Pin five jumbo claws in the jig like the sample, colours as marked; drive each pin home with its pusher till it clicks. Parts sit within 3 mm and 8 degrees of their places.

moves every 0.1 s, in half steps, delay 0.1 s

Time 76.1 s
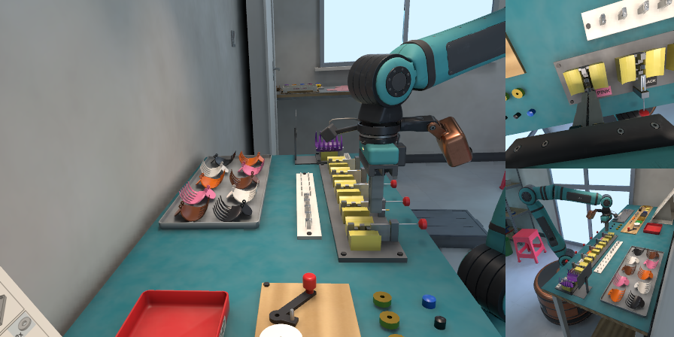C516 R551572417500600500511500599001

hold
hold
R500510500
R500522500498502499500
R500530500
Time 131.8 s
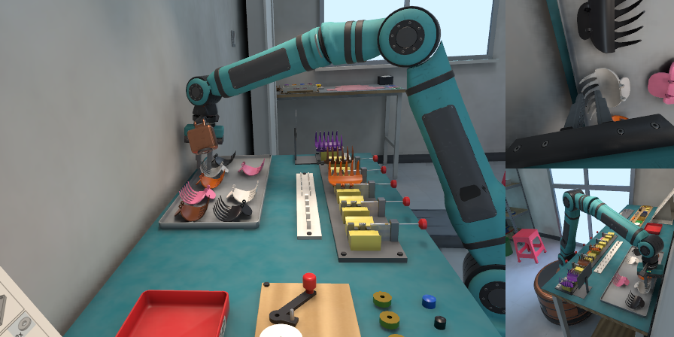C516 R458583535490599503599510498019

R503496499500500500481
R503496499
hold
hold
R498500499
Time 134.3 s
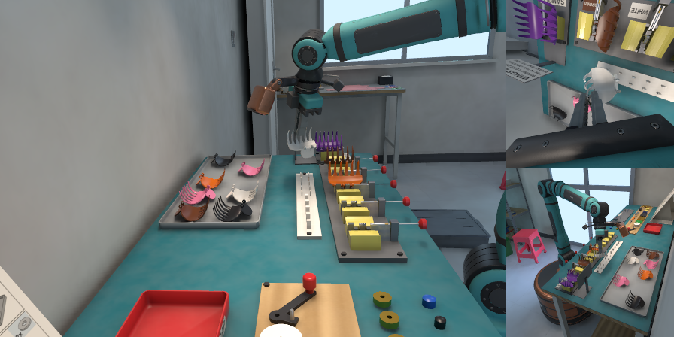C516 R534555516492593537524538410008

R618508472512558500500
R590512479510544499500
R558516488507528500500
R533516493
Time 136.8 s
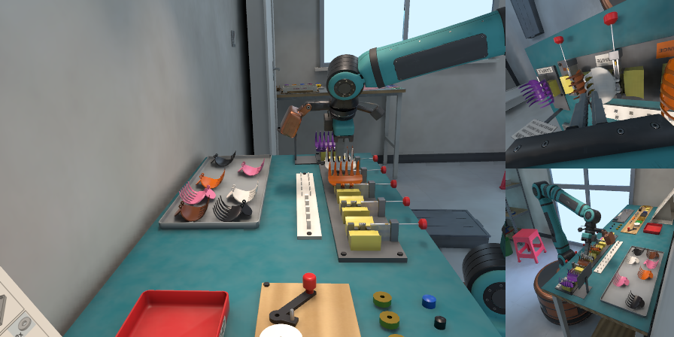C516 R555569510505589546492546412008

hold
hold
R502500501502500501510
R502500501502500501507
hold
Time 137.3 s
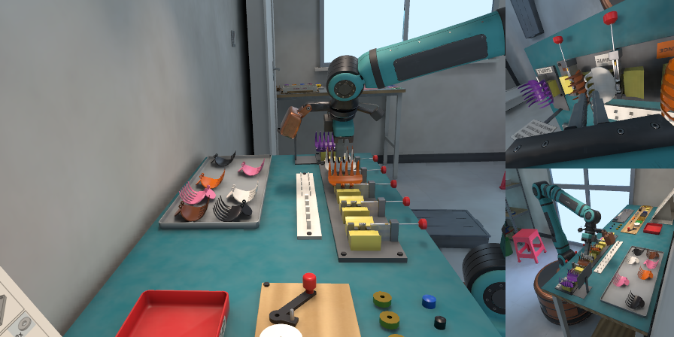C516 R555569510505588547492547412016

R503498499500500500500
R501490498
R500478496
R493458496497506501500
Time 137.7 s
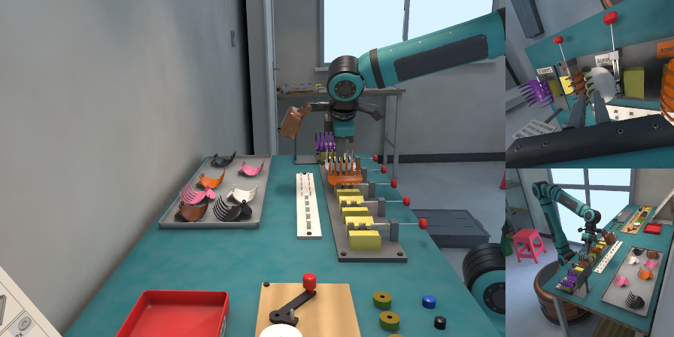C516 R555568510505588547492547412015

R484438499494516501500
R462440511486536503500
R434462529478560505500
R409492541470582509504
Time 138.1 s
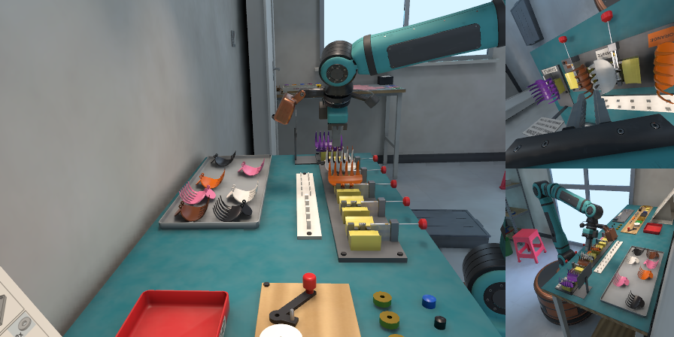C516 R550560511510591540477541412015

R395514549468594513500
R391526551467598517500
R392528552470600521500
R394530550474600526500
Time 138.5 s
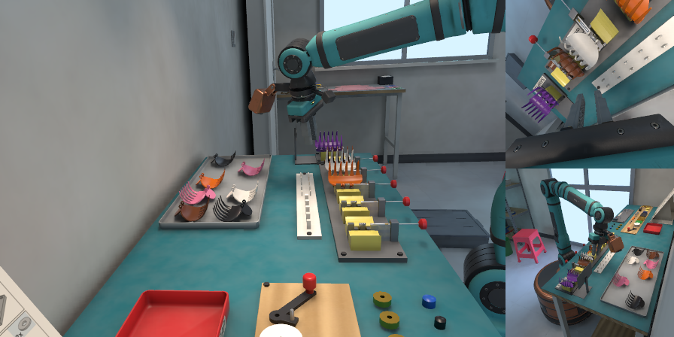C516 R533563519517597515432523431019

R394530550479600529500
R392530549484598532500
R396530547488596533500
R405530543491588532500
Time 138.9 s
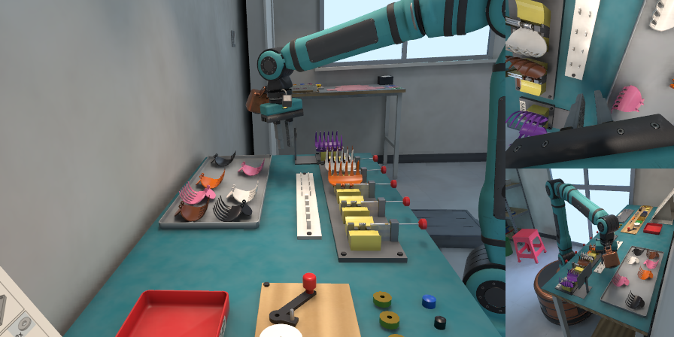C516 R515568527504600499403503476019

R418530538496576528500
R438528529498558522500
R459526519500538514500
R477520509501522510500
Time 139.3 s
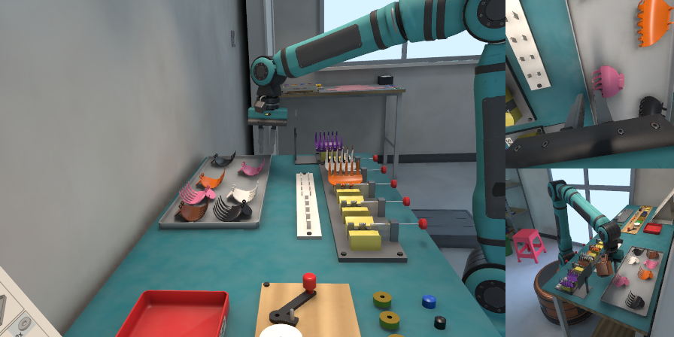C516 R504573533490599498401490512019

hold
hold
hold
R503498499500500500500
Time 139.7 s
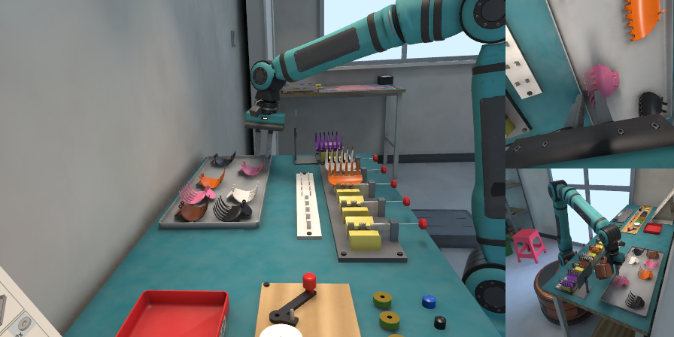C516 R503575533488599499402488517019

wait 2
R499512497501500498500
R495528497
R495540497
R497540498
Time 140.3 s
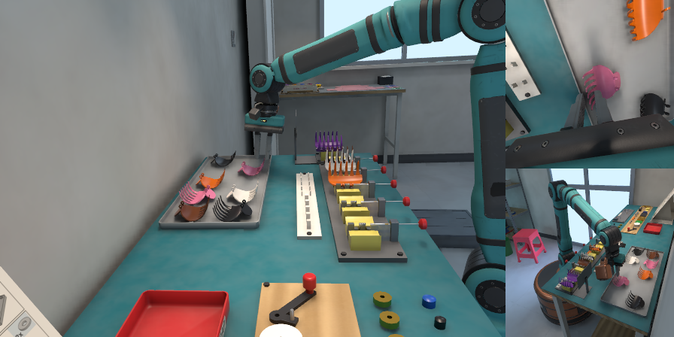C516 R502578533489599499402489517019

R499528497
R501516498
hold
hold
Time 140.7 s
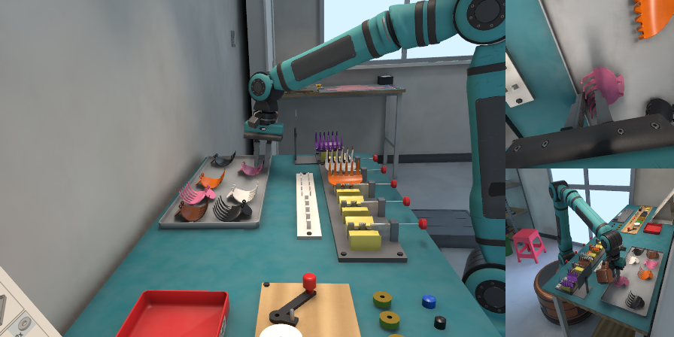C516 R501583533489599499402489517019

hold
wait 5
R502496497500500500481
hold
hold
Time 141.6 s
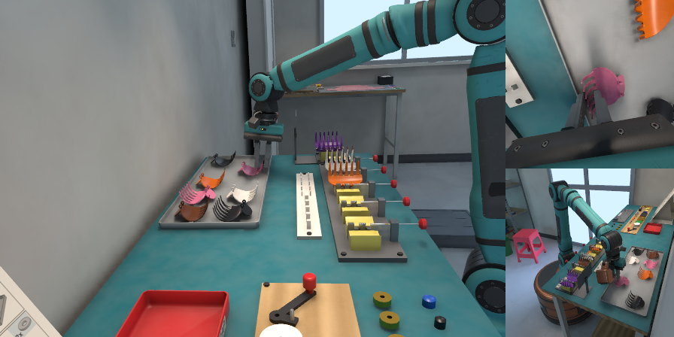C516 R501582533489599499402489517011

hold
R503492499
R503478499
R507448490499496497500
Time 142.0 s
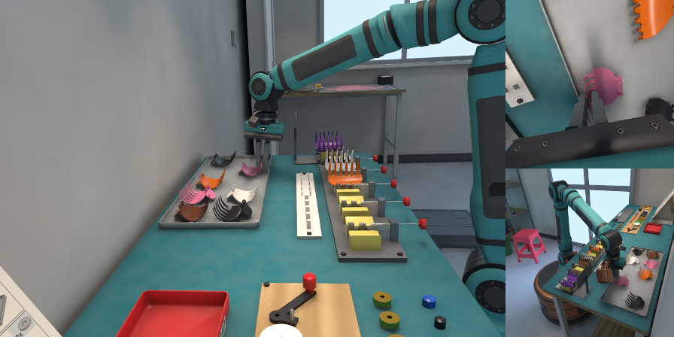C516 R501582533488599499402489517009

R511414479500490496500
R522388455500480493500
R533380426499466490500
R546390399500454486500
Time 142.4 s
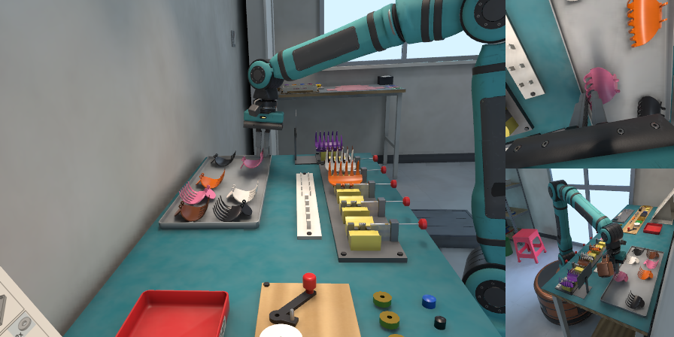C516 R503569529491600499401492510008

R555410378502444482500
R563434367503440481500
R566454357504436479500
R569472354505434477500
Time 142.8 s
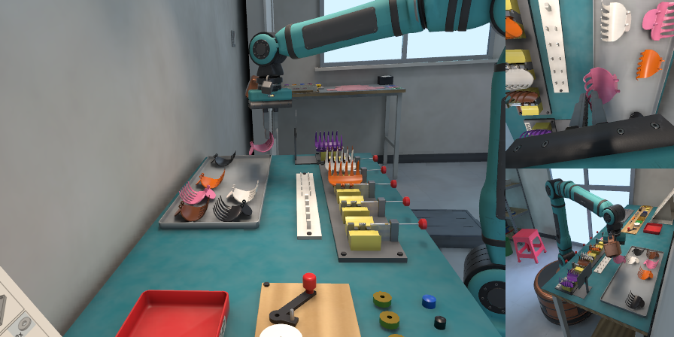C516 R511555510501600499402501481008

R568482351507432478500
R569494349509432479500
R569500349512432482500
R569506349514432483500
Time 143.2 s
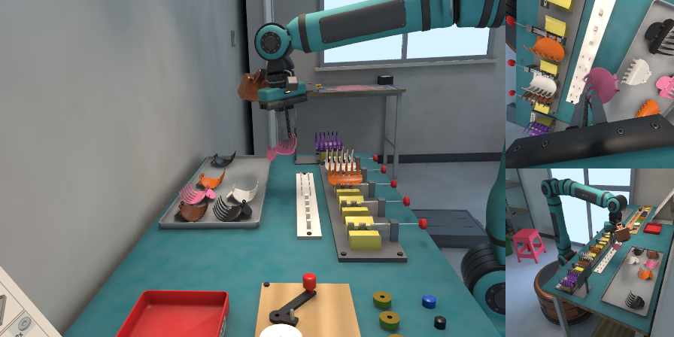C516 R521553487512599506416514447008

R569508349515432484500
R569510354517432485500
R565510359516436486500
R564510365517438489500
